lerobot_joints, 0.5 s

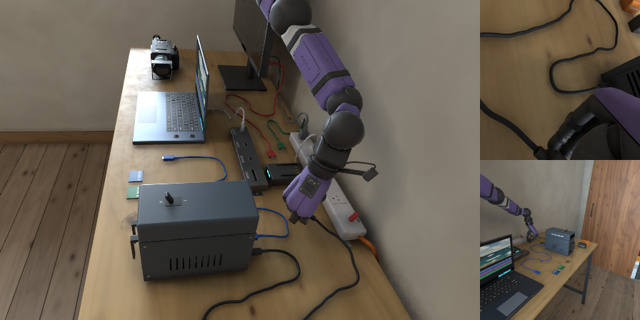R joints 71 57 16 41 -65 31, 128 -615 48, 24 28 -93, -74 -57 -37, 22, tips 12 19 124, 21 56 121, 4 55 122, -8 26 68, -19 29 65. Torso joints 380. Base. Camera -185 -1050 595, 23 75 -63, 97 -19 12
{"j1.pos": 70.9, "j2.pos": 56.6, "j3.pos": 15.9, "j4.pos": 40.9, "j5.pos": -65.4, "j6.pos": 31.0, "grip.pos": 23, "thumb_x.pos": 12.3, "thumb_y.pos": 18.7, "thumb_z.pos": 124.3, "index_x.pos": 21.5, "index_y.pos": 55.9, "index_z.pos": 120.9, "middle_x.pos": 4.0, "middle_y.pos": 55.2, "middle_z.pos": 122.5, "ring_x.pos": -7.8, "ring_y.pos": 26.2, "ring_z.pos": 68.2, "little_x.pos": -18.5, "little_y.pos": 28.6, "little_z.pos": 64.7, "t1.pos": 380.2, "forward.pos": 0.0, "left.pos": 0.0, "turn_left.pos": 0.0}

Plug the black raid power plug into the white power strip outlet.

{"j1.pos": 81.6, "j2.pos": 51.5, "j3.pos": 26.7, "j4.pos": -1.7, "j5.pos": -64.9, "j6.pos": 46.9, "grip.pos": 7, "thumb_x.pos": 13.6, "thumb_y.pos": 36.6, "thumb_z.pos": 121.0, "index_x.pos": 20.7, "index_y.pos": 46.9, "index_z.pos": 117.5, "middle_x.pos": 4.7, "middle_y.pos": 46.5, "middle_z.pos": 118.0, "ring_x.pos": -8.8, "ring_y.pos": 26.4, "ring_z.pos": 68.4, "little_x.pos": -17.1, "little_y.pos": 29.2, "little_z.pos": 64.4, "t1.pos": 380.3, "forward.pos": -0.1, "left.pos": 0.0, "turn_left.pos": 0.0}
